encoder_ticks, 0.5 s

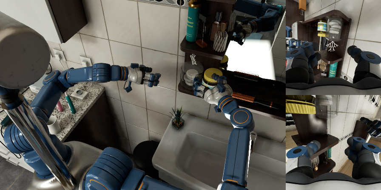R joints -88 -80 -73 102 -27 44 -154, 495 -346 1311, 68 74 0, -74 68 0, 58, tips 0 -41 116, 15 39 118, -16 39 118. L joints 33 92 97 126 45 -65 148, 484 -112 1280, 64 -69 -34, 67 72 -18, 62, tips 0 43 116, 15 -41 118, -15 -42 117. Torso joints 340. Camera -213 -455 1967, 60 34 -72, 43 -90 -7
1050,1134,1216,3205,1740,2545,300,58,0,-41,116,15,39,118,-16,39,118,2421,3093,3148,3487,2555,1305,3729,62,0,43,116,15,-41,118,-15,-42,117,340

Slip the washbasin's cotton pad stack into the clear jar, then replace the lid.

1061,1135,1221,3206,1749,2556,295,60,0,-42,116,15,41,117,-16,41,117,2420,3092,3149,3487,2556,1304,3729,63,0,43,116,15,-41,118,-15,-41,118,339
